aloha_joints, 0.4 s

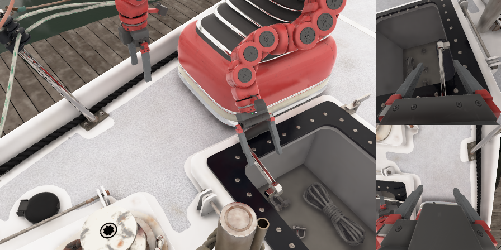R joints -2 11 -34 20 -61 -40 14, 506 91 316, 0 0 -100, 0 -100 0, 80. L joints 2 -10 19 31 -8 -33 -84, 295 419 145, 3 67 -74, 99 -13 -7, 80. Torso joints 156. Camera 768 808 877, -34 -60 -73, -86 50 -1
[0.031, -0.167, 0.330, 0.541, -0.144, -0.580, -1.467, 1.00, -0.042, 0.195, -0.587, 0.343, -1.067, -0.690, 0.249, 1.00, 0.156]

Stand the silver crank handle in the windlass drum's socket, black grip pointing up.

[0.001, -0.165, 0.319, 0.529, -0.157, -0.572, -1.453, 0.63, -0.042, 0.195, -0.586, 0.343, -1.064, -0.689, 0.253, 1.00, 0.156]
